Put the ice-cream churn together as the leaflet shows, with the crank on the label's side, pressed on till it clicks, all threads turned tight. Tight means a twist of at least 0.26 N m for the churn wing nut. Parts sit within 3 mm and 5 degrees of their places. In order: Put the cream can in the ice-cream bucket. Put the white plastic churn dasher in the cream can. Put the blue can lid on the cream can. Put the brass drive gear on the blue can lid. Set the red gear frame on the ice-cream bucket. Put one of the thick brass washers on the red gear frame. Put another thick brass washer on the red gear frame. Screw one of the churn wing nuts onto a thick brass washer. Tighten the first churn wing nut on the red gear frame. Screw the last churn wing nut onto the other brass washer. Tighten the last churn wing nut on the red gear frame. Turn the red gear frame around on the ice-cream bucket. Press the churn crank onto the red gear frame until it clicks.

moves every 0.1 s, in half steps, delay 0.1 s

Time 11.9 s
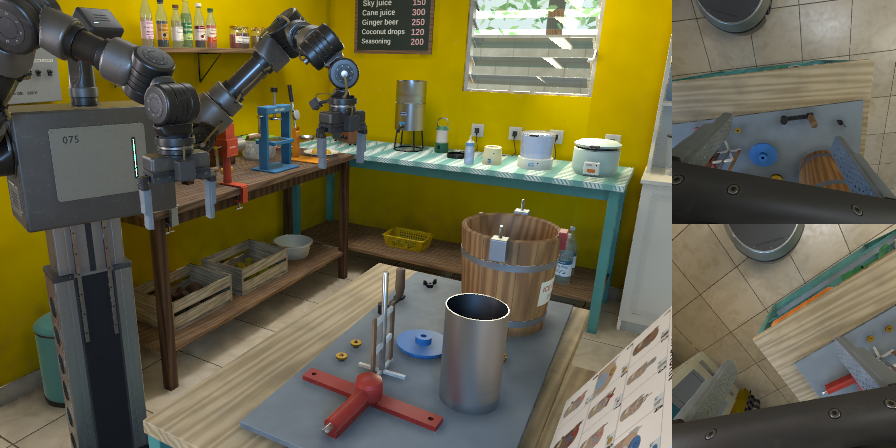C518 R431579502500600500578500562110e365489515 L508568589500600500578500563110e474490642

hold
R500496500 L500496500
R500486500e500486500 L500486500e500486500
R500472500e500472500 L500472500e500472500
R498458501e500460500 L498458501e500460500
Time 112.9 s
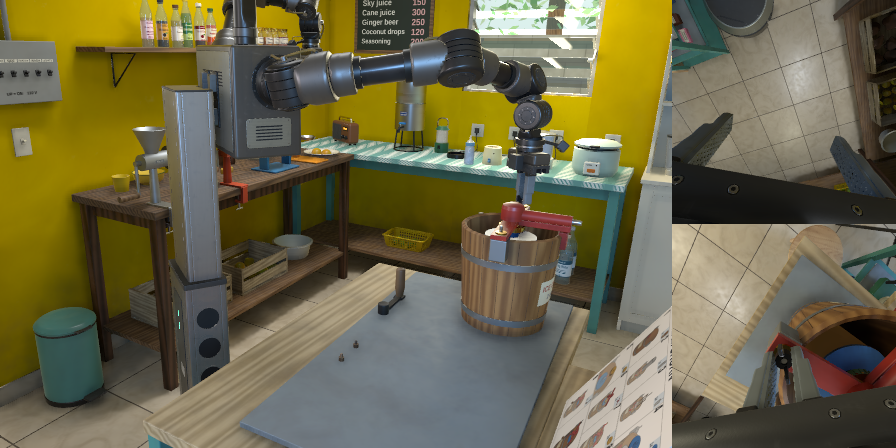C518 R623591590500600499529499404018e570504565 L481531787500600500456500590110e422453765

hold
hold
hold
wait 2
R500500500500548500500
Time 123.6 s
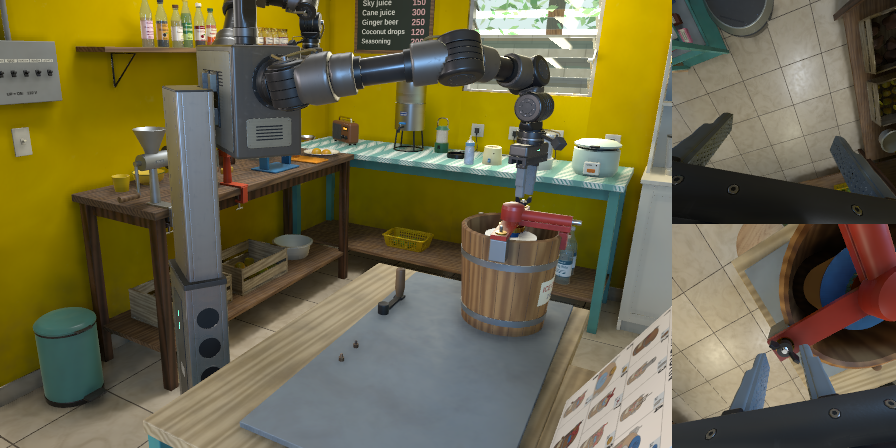C518 R623584591500600500427500432035e569502564 L481531787500600500456500590110e422453765

R497424499
R500438500
R502464499
hold
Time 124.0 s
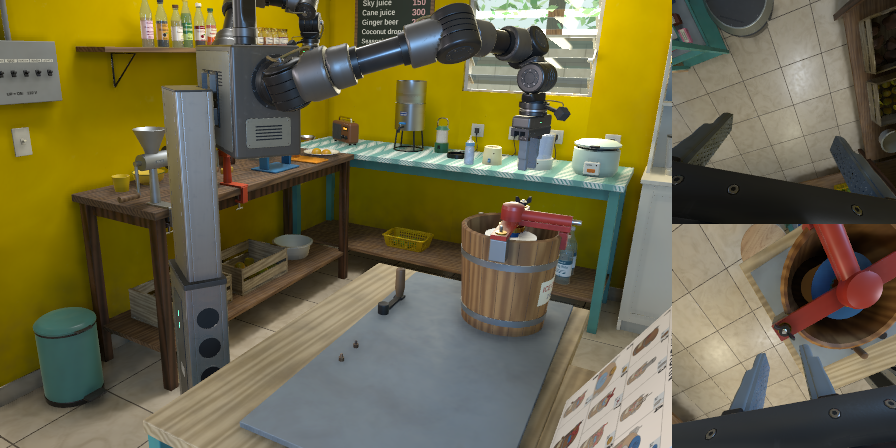C518 R623568591500600500427500432035e567490567 L481531787500600500456500590110e422453765

hold
hold
R498500501
B500500495
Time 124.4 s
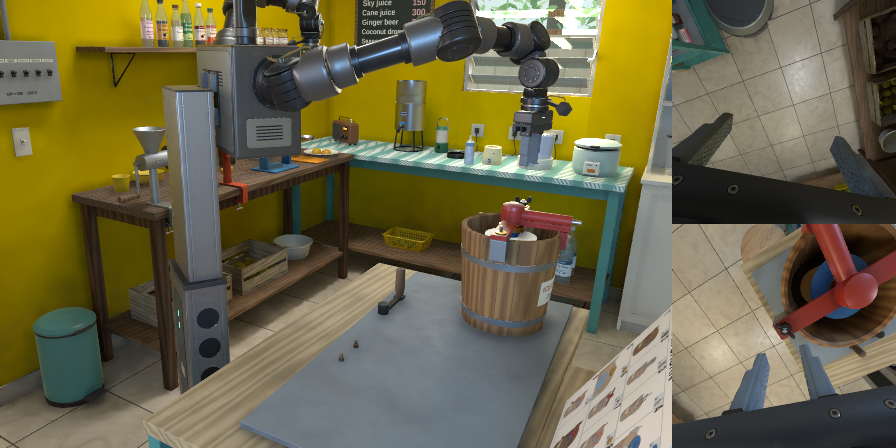C518 R623566591500600500427500432035e567490567 L481531787500600500456500590110e422453765

B500500482
R500500496 L502500499 B500500464
B500500449
R502504490 L506496490 B500500439
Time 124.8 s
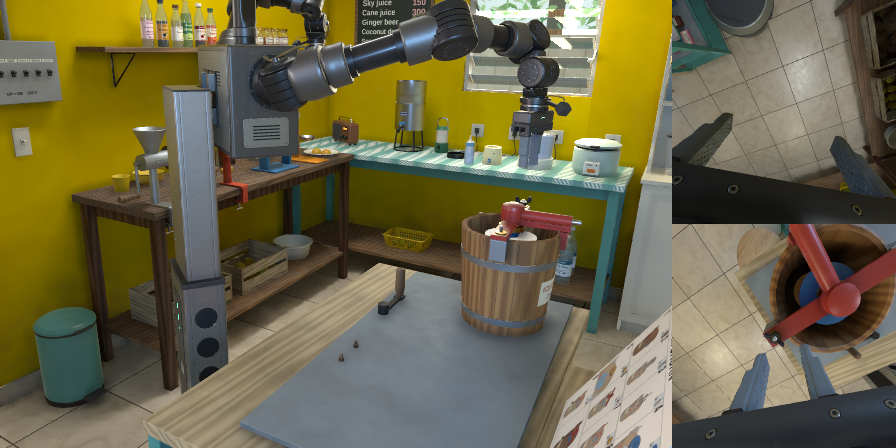C518 R620566581500600499424500436035e563490560 L489532785500600500461500592110e429453766

L505496491 B500500437
B500500441
B500500453
B500500468
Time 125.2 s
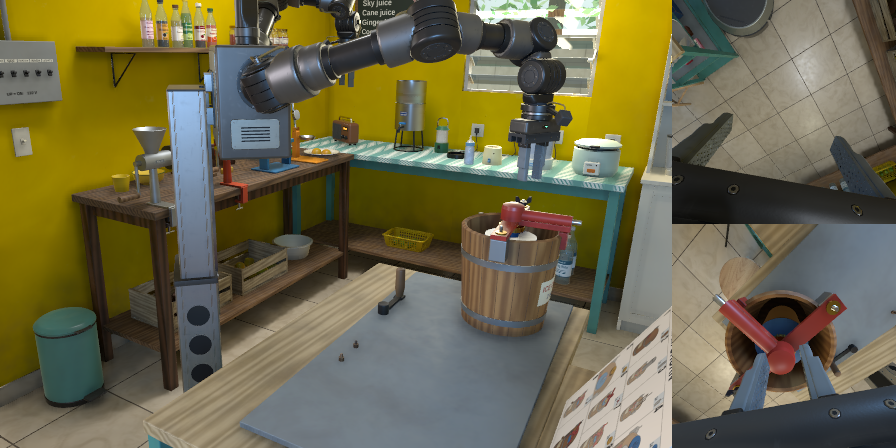C518 R607567543500600500412500452035e545490534 L519531769500600500480500598110e458453763

L495502509 B500500486
R502498508 L495502509
hold
hold
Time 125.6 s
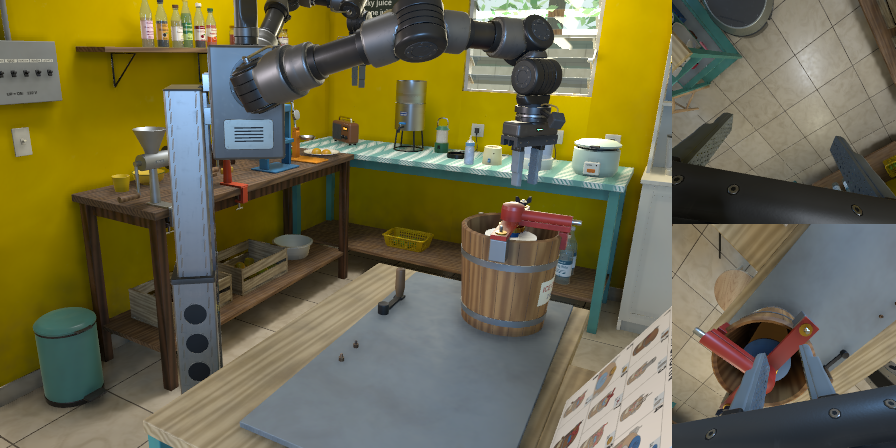C518 R603566537500600500410500456035e543490531 L524531766500600500484500599110e461453763

hold
hold
R499500498
hold
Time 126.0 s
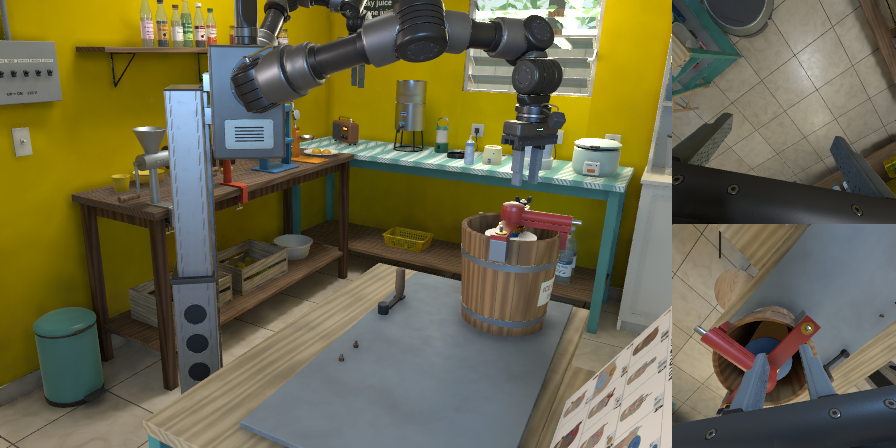C518 R603566537500600500410500456035e543490531 L524531766500600500484500599110e461453763

hold
hold
R500510500e500510500 L500510500e500510500
R499526498e500526500 L499524498e500524500
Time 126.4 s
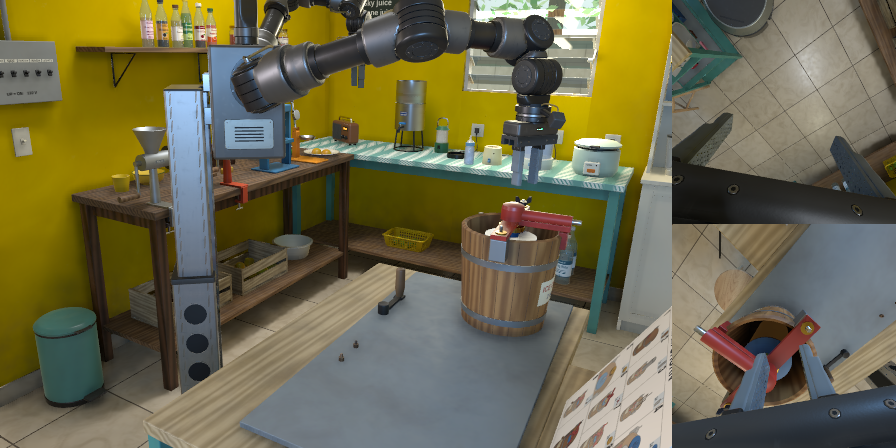C518 R603566538500600500410500456035e543490531 L524531766500600500484500599110e461453763

R499542498e500540500 L499540498e501540502
R500550500e501546497 L500550500e500546504
R500552500e501548497 L501554502e500548504
R500546500e499546498 L501548502e501544502
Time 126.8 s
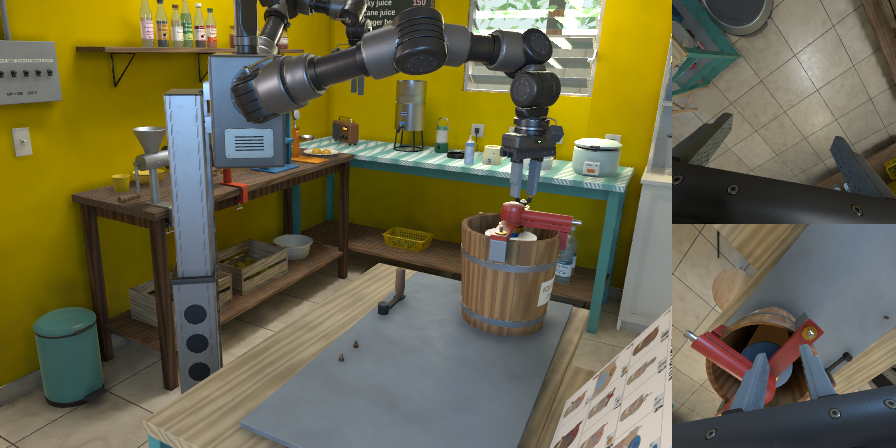C518 R603574537500600500410500456035e543497531 L524539766500600500484500599110e461461763

R500540500e500542500 L500542500e500542500
R500538500e500540500 L499538498e499540498
R499534498e499538503 L499532498e498538496
R499520498e499526503 L499518498e499526494
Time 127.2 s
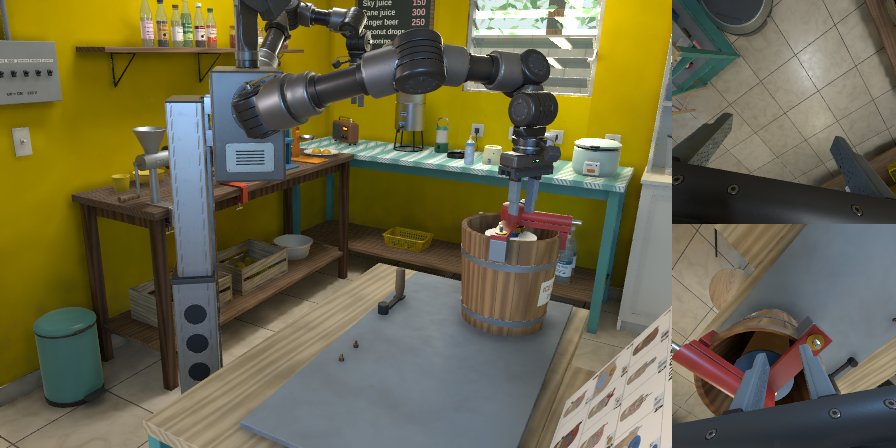C518 R603584538500600500410500456035e543508531 L524550766500600500484500599110e461472763

hold
hold
L498500501
hold
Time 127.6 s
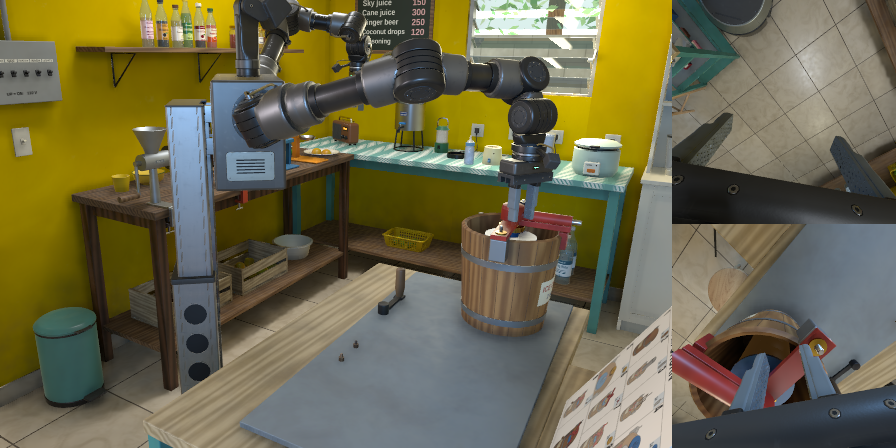C518 R603586537500600500410500456035e543509531 L524551766500600500484500599110e461473763

hold
R488500470497502499509e486490480
R474500439496506500500e471484458
R461500412493508499500
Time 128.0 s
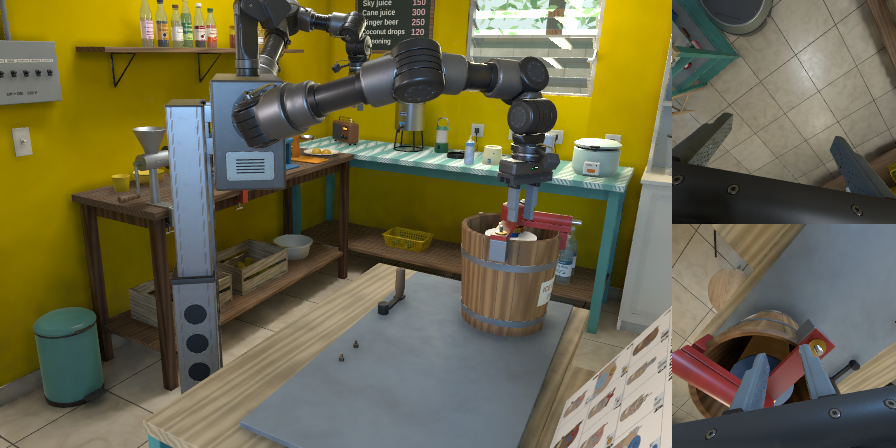C518 R603586536500600499410499456035e542509530 L524551766500600500484500599110e461473763

R454500402493508499500
R453502396493508499500
R454504398491508500500
R456512401490508498500
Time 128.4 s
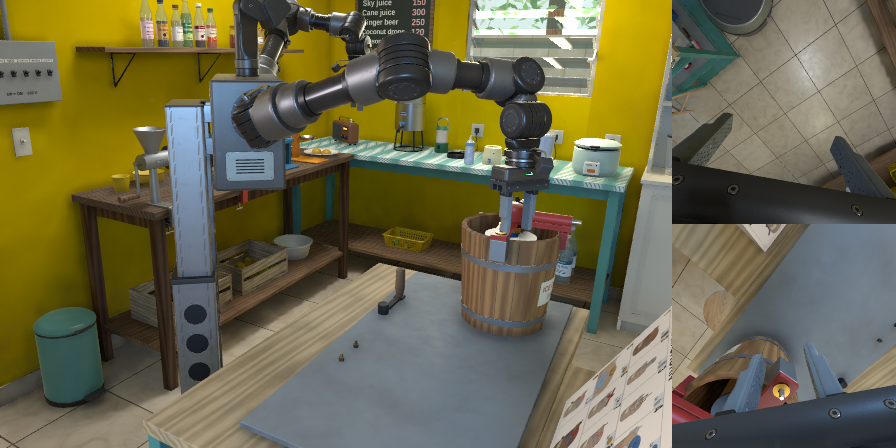C518 R594586516501600494408498461044e533507517 L524551766500600500484500599110e461473763

R457520403490508498500
R457532403490508498500
R459540404490508498500
R459548409493508499500
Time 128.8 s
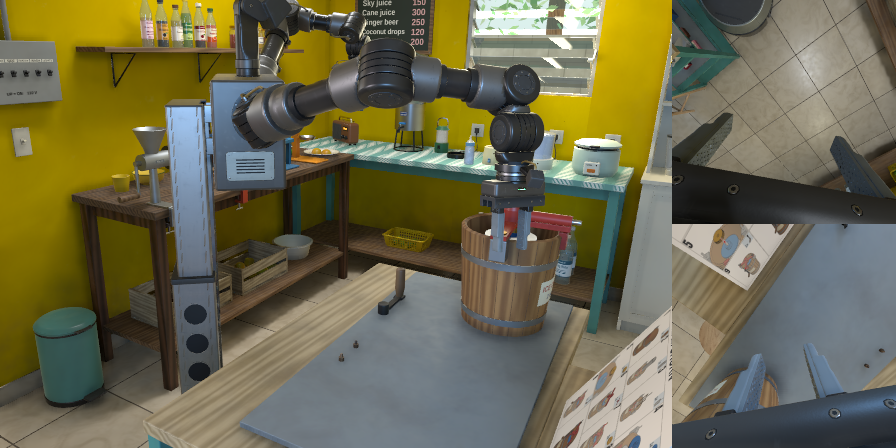C518 R585590495501599488406497467044e524511505 L524551766500600500484500599110e461473763

R461556412493508499500
R464560418492508497500
R466564419489508496500e470550463
R464566420489508496500e470558465
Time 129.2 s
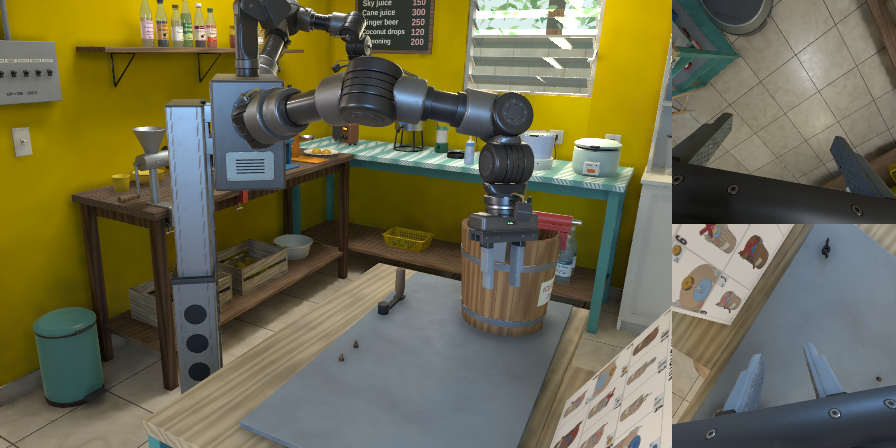C518 R576603475502598481404497473044e516521494 L524551766500600500484500599110e461473763

R464568420490508498500e473560471
R464568420492508497500e476554476
R464570420492508497500e477552480
R465568421491508495500e478554482
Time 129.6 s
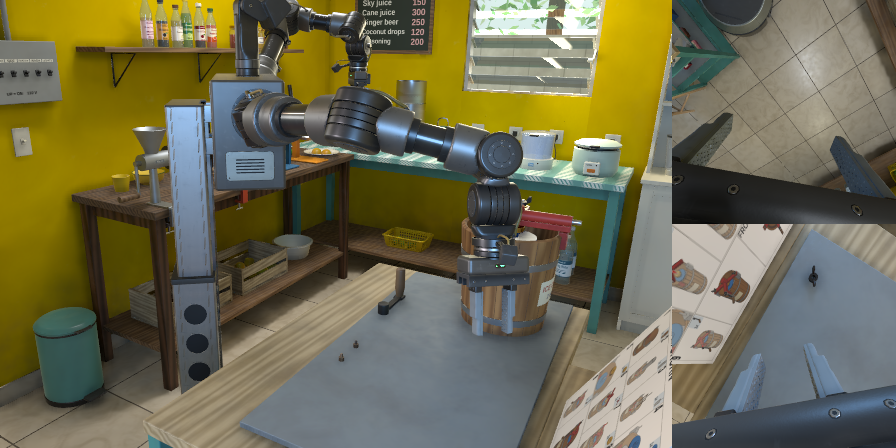C518 R569616460502597476402497478044e512530490 L524551766500600500484500599110e461473763

R465566421491508495500e482550491
R467564425491508495500
R469562430492508497500
R473558438492506497500
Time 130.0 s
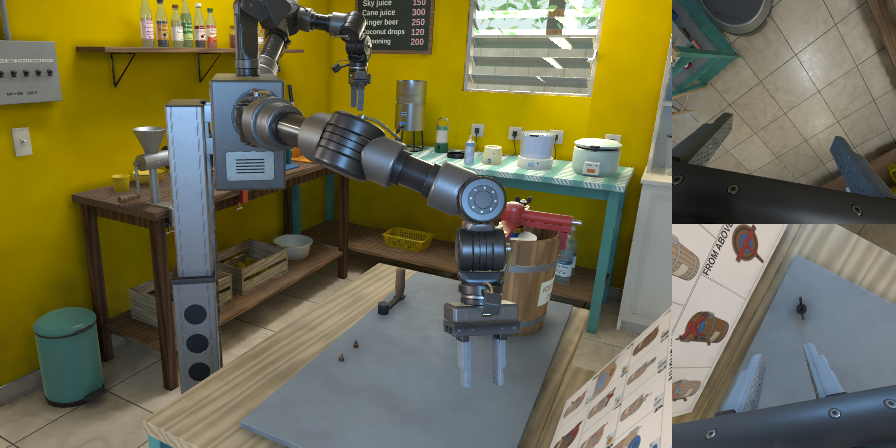C518 R562630444503595470401498484044e509540488 L524551766500600500484500599110e461473763

R478552448494504496500
R483546459494504496500
R486540469
R491534482497502499500
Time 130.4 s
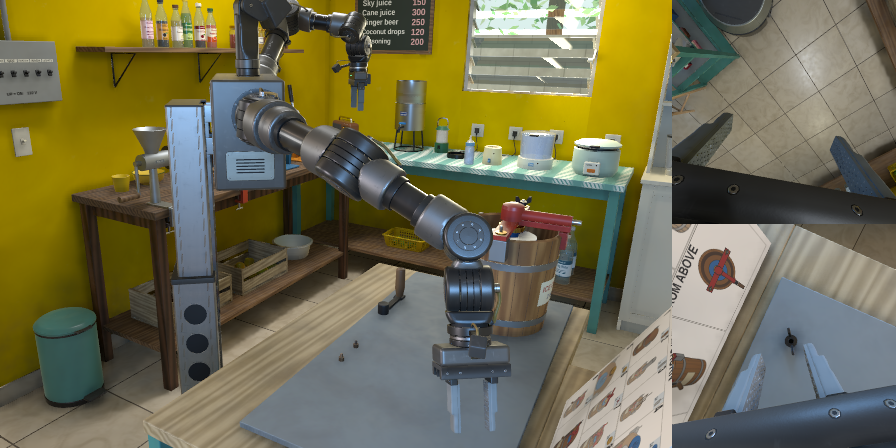C518 R557642431503594465401499489044e511550490 L524551766500600500484500599110e461473763

R496526491
R500516500
hold
hold
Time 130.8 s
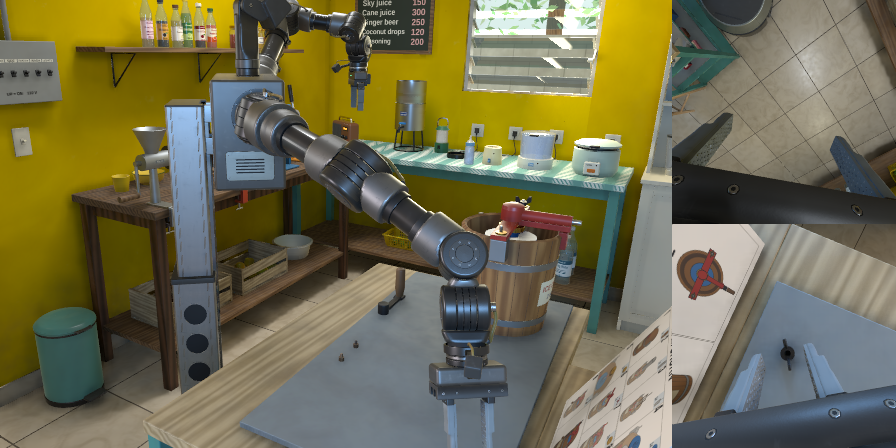C518 R556647430503593464401499489044e512553491 L524551766500600500484500599110e461473763

hold
R499490498499486498500
R497484499499474498500
R496494500499478498500
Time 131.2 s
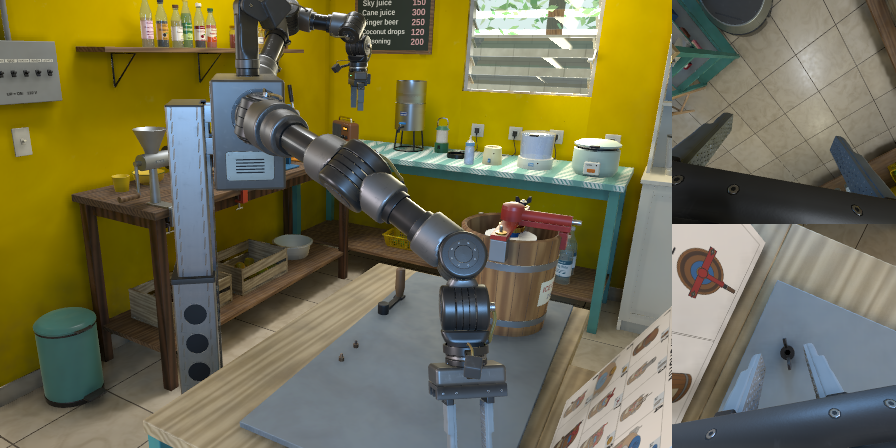C518 R556647430505593464401500486044e511552490 L524551766500600500484500599110e461473763

R498510501502488499500
R501512502
hold
hold
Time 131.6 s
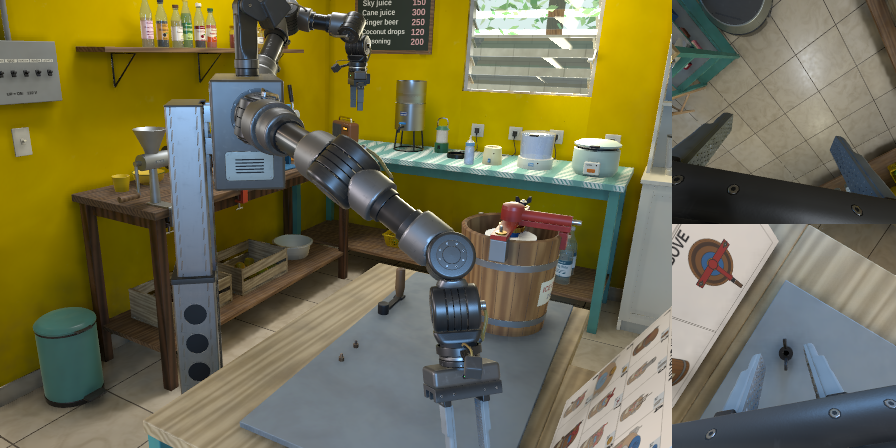C518 R555647430509593466403501475044e507550487 L524551766500600500484500599110e461473763

hold
hold
hold
R499512498498512501500
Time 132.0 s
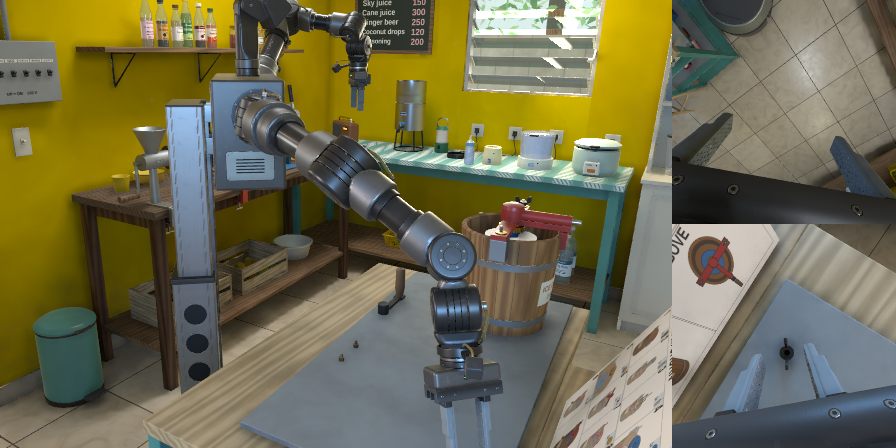C518 R555647430509593466403501475044e507550487 L524551766500600500484500599110e461473763

R501524497498526501500
R502530499500528500500
R500528500500524500500
R498524501498514501500
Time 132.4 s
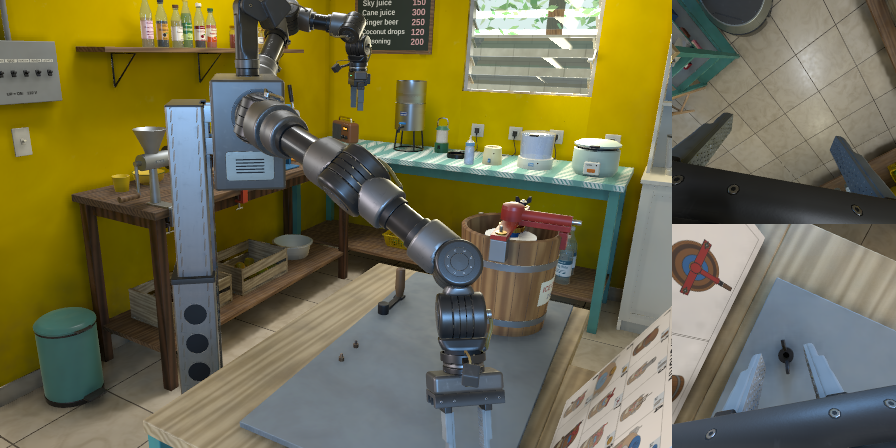C518 R556651429504593464401500489044e512556492 L524551766500600500484500599110e461473763

R498520501
R498514501
R500508500
R500504500
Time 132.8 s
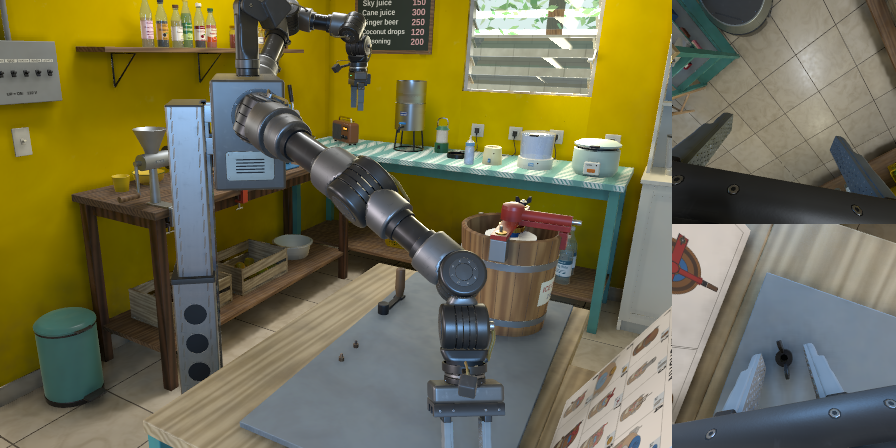C518 R555655429502593463400500495044e515561495 L524551766500600500484500599110e461473763

hold
hold
R500498500500502500460
R500498500500502500460
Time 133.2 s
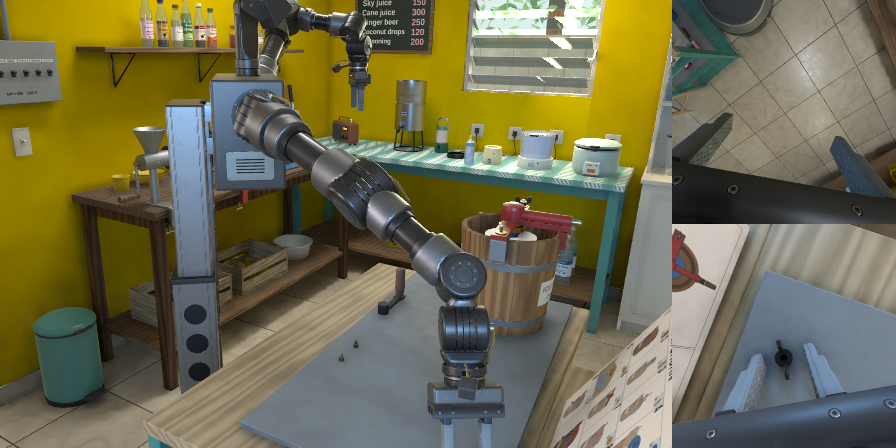C518 R555656430502593463400500495044e516562496 L524551766500600500484500599110e461473763

R500500500500500500460
hold
R500500500500500500470
hold
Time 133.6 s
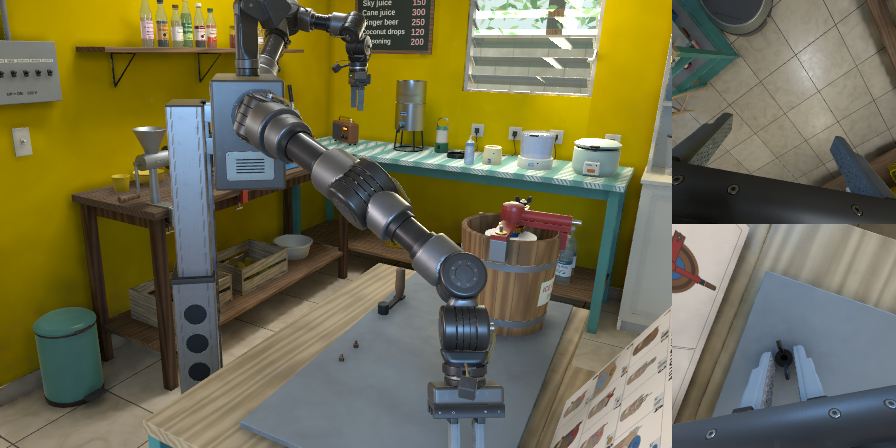C518 R555656429502593463400500495019e516562496 L524551766500600500484500599110e461473763

R500498500
R500486500
R500472500
R498468501
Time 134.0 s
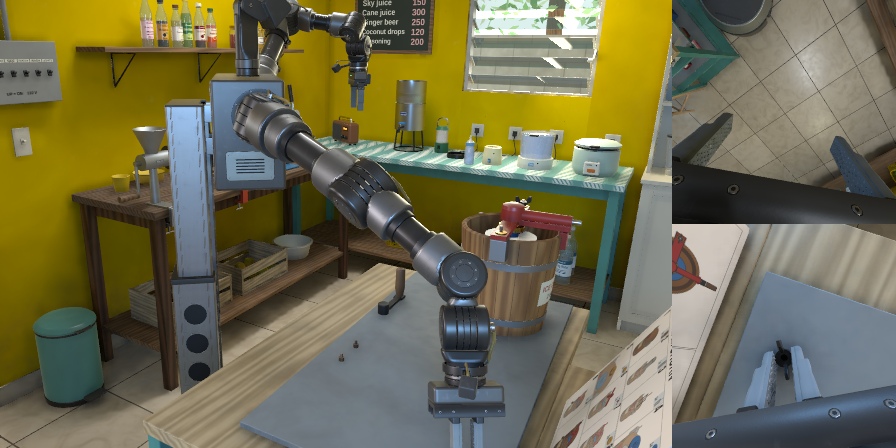C518 R556655429502593463400500496018e516561495 L524551766500600500484500599110e461473763

R498472501
R498482501
hold
hold
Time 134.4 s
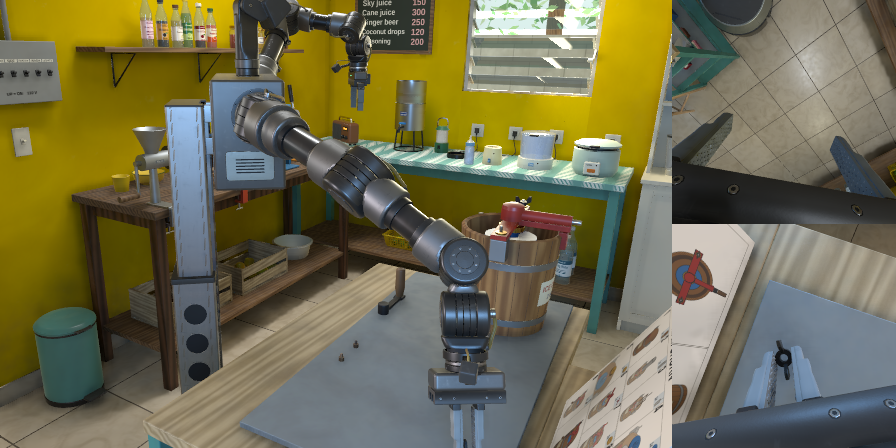C518 R555649430502593463400500496018e513555492 L524551766500600500484500599110e461473763

hold
hold
hold
R498490501e500494500 L498490501e500492500
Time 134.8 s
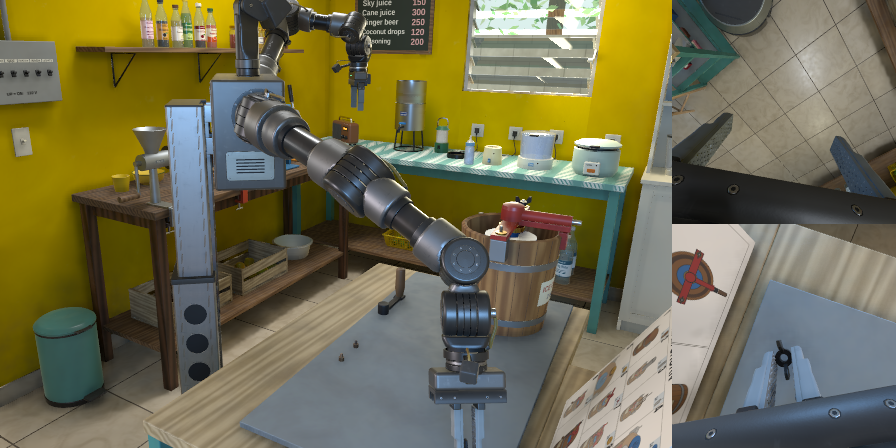C518 R555649430502593463400500496018e513555492 L524551766500600500484500599110e461473763

R500474500e500478500 L500474500e500476500
R499458498e500460500 L500458500e499460498
R500446500e498448496 L500448500e500452496
R498444501e496446495 L498446501e499450494
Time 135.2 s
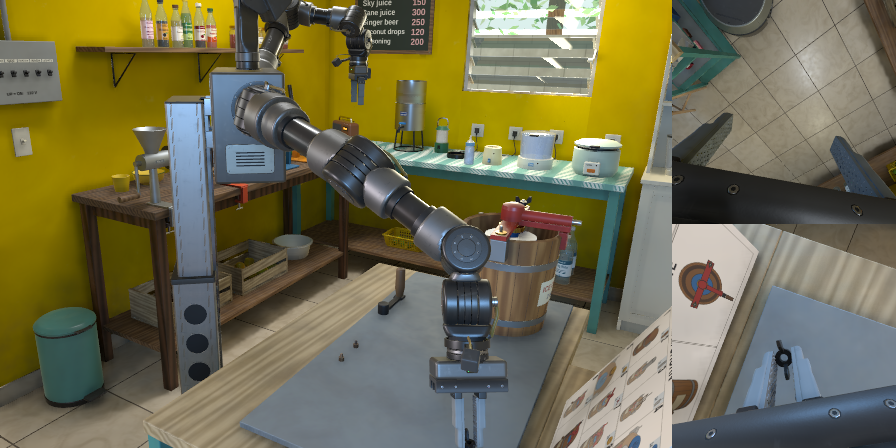C518 R555643429501593463400500496018e513551492 L524545766500600500484500599110e461468763

R500450500e499452498 L498450501e501454497
R501458502e501458502 L500456500e500458500
R501460502e501460502 L501462502e501460502
R501466502e504464505 L501468502e500462504
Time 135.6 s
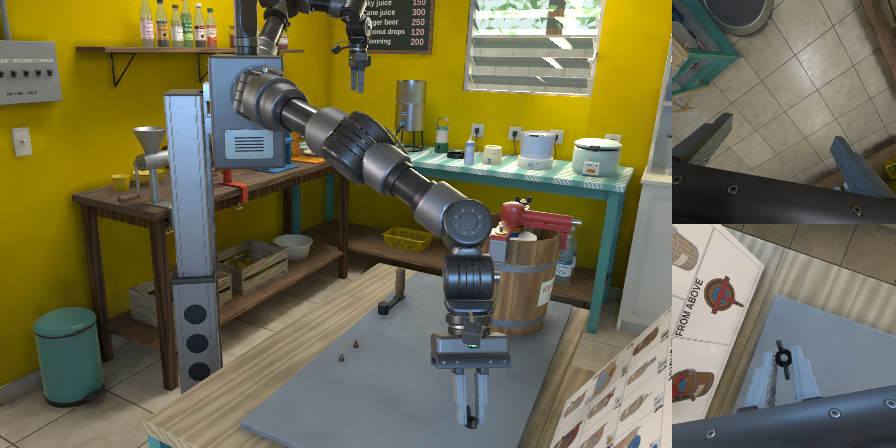C518 R555633429502593463400500496018e513541492 L524534766500600500484500599110e461459762

R500482500e505480506 L500484500e501476506
hold
hold
L500498500
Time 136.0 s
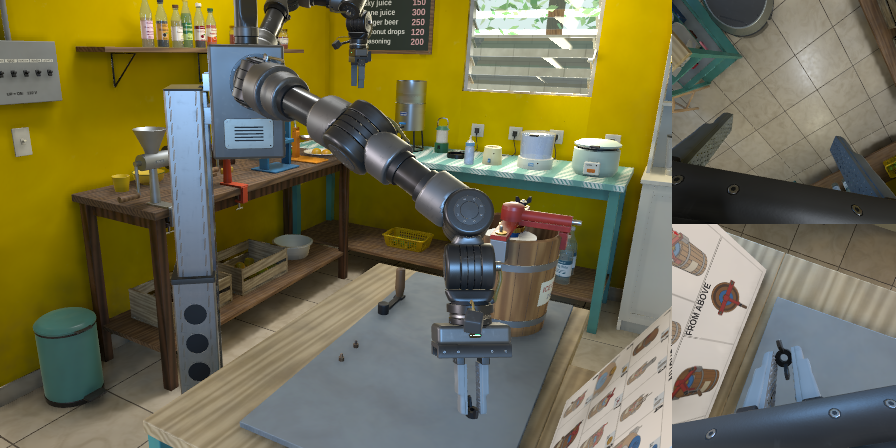C518 R555630430501593463400500496018e513536492 L524532766500600500484500599110e461453763

hold
hold
R507486523500498500500
R516474548502496499500
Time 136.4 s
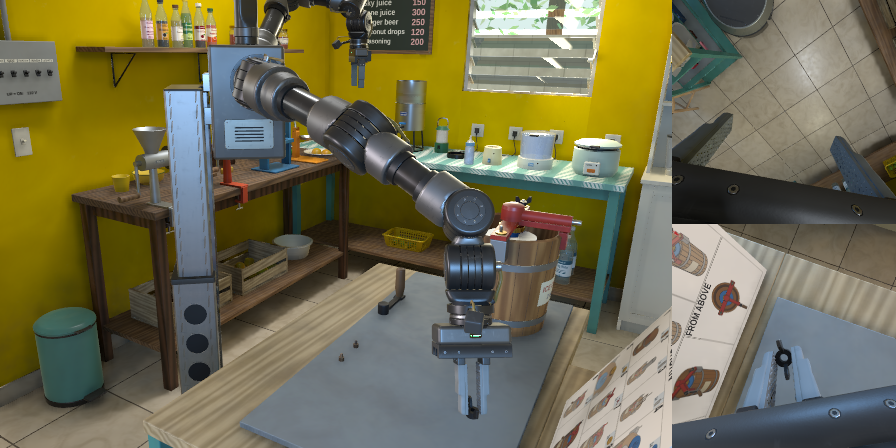C518 R555630430501593463400500496018e513536492 L524531766500600500484500599110e461453763

R525464572502496499500
R529460586501494502500
R533456593501494502500
R534454597500494500500
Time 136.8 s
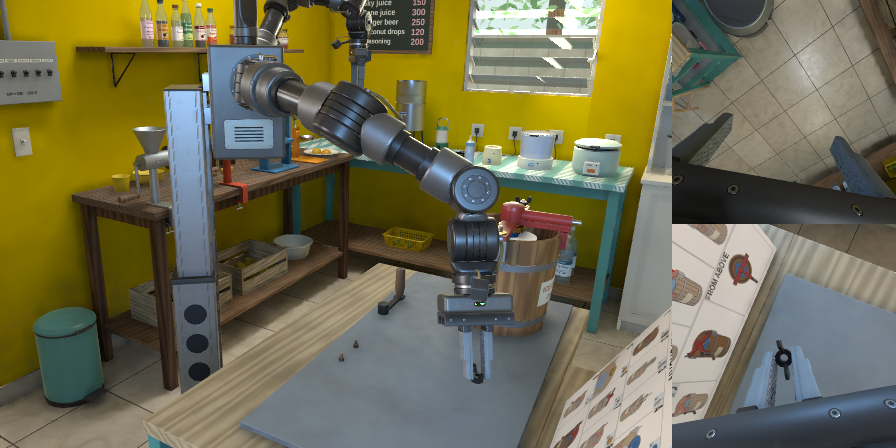C518 R561622445503593464400500492018e509528488 L524531766500600500484500599110e461453763

R534454597502494499500
R535454598502494499500
R534454597501494502500
R534454597501494502500e535476519
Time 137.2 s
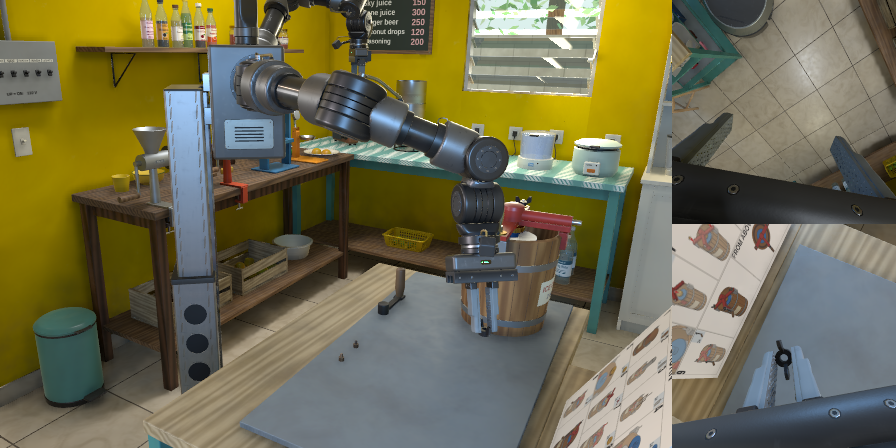C518 R568612465505593464401501487018e509523488 L524531766500600500484500599110e461453763

R535454598
R535456598500496500500e541470531
R535456598500494500500e546462536
R534454597503492501500e552448544
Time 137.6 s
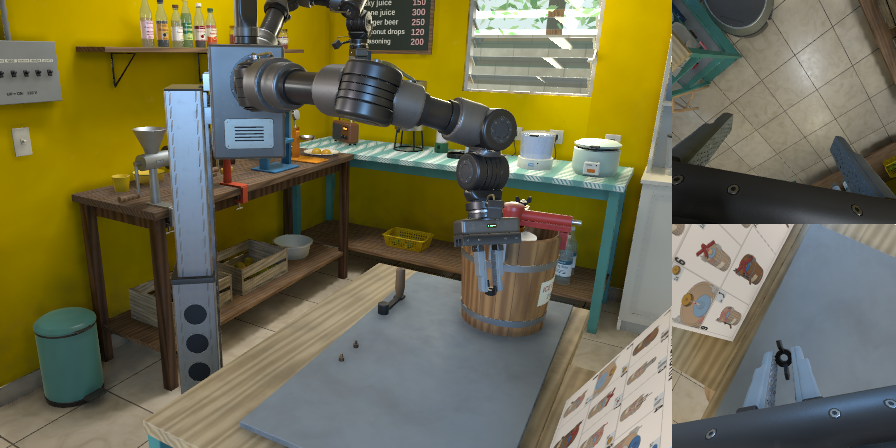C518 R575603486507593465401501483018e517517493 L524531766500600500484500599110e461453763

R534454595501494502500e549448548
R534454597500494500500e549452552
R533454599500494500500e550452558
R534454597501494502500e548452564
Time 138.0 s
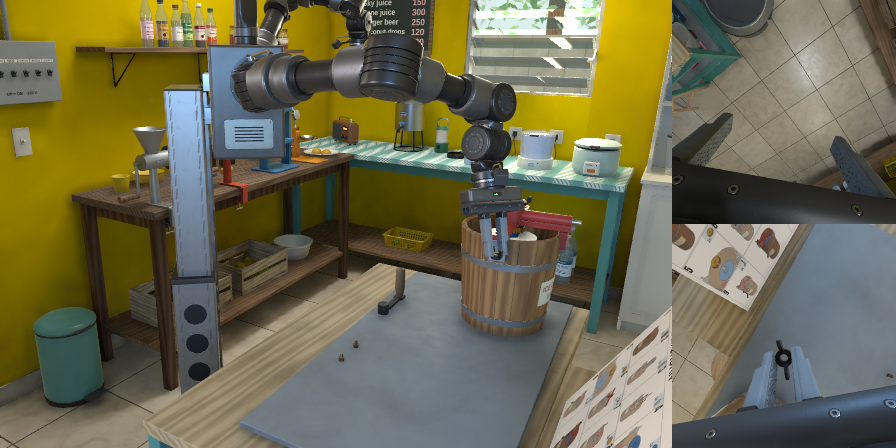C518 R582593506508593465402501479018e527507503 L524531766500600500484500599110e461453763

R531458589501494502500e541450565
R528464584e539462564
R526470574500496500500e530462559
R524476564502496499500e525468552
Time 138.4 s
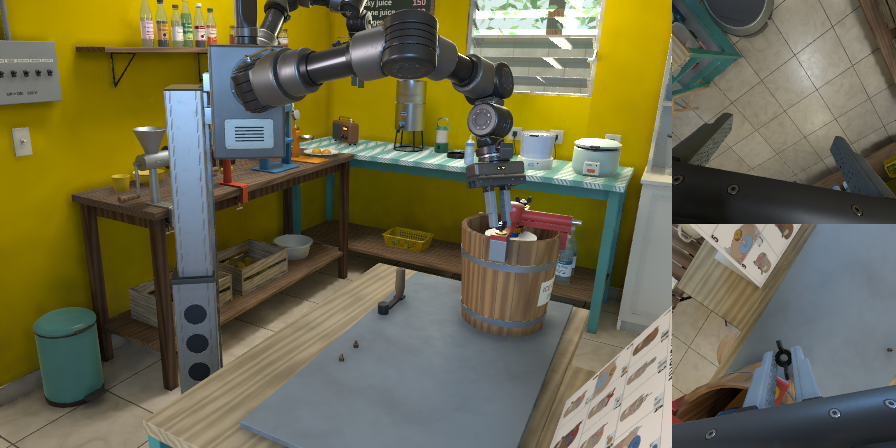C518 R589585524509593466403500475018e536498516 L524531766500600500484500599110e461453763

R520486552502496499500
R514498540
R508512521500498500500
R503516505
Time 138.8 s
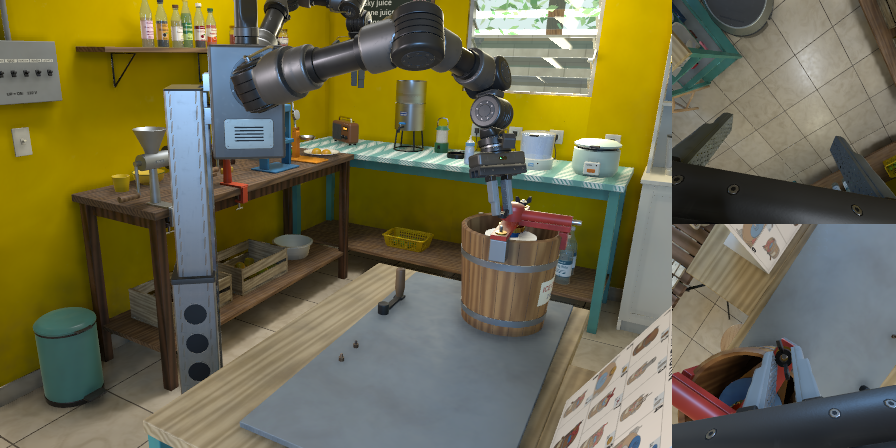C518 R593583535510594466404501473018e541494525 L524531766500600500484500599110e461453763

R499512498
hold
hold
R498500501
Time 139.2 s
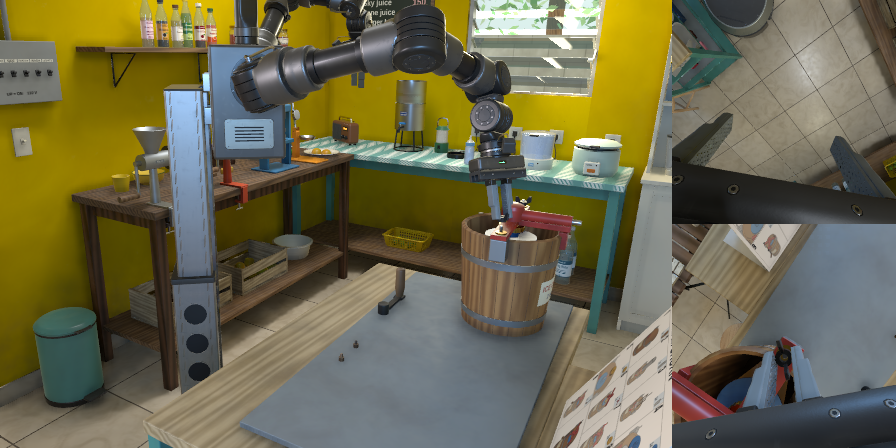C518 R593585535510594466404501473018e542495526 L524531766500600500484500599110e461453763

hold
hold
hold
R500504500
